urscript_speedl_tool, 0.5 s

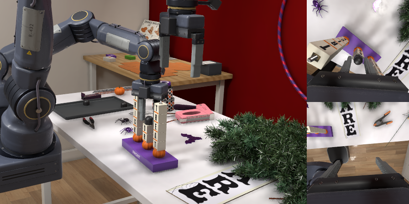R 64 188 958, 0 100 0, 54 0 -84, 110. L -3 432 1323, 0 100 1, 87 1 -48, 38. Base. Camera 571, 1 27 96, 100 -3 0

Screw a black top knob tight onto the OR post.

speedl(in_tool([0.000, 0.000, 0.000, 0.00, 0.00, 0.00]), a=5) # right
rq_move(0) # right
speedl(in_tool([0.000, 0.001, 0.000, 0.00, 0.00, -0.22]), a=5) # left
rq_move(181) # left
set_base([0.000, 0.000, 0.000])
